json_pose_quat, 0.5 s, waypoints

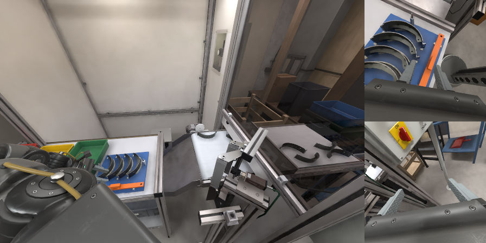R 291 -393 70, 86 1 -50, -14 -96 -25, 110. L 182 570 110, 50 -39 -77, -61 -80 1, 46. Base. Head 34 36. Camera 122 49 695, 67 46 -58, 56 -83 0
{"right": {"position": [0.291, -0.393, 0.070], "rotation": [0.076, -0.858, 0.123, -0.493], "gripper": 0.110}, "left": {"position": [0.182, 0.570, 0.110], "rotation": [0.113, 0.893, -0.299, 0.317], "gripper": 0.046}, "base": [0.000, 0.000, 0.000], "head": [0.600, 0.620]}

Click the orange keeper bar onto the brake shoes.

{"right": {"position": [0.291, -0.394, 0.070], "rotation": [0.071, -0.860, 0.126, -0.489]}, "left": {"position": [0.182, 0.539, 0.113], "rotation": [0.147, 0.852, -0.385, 0.324]}, "head": [0.598, 0.621]}
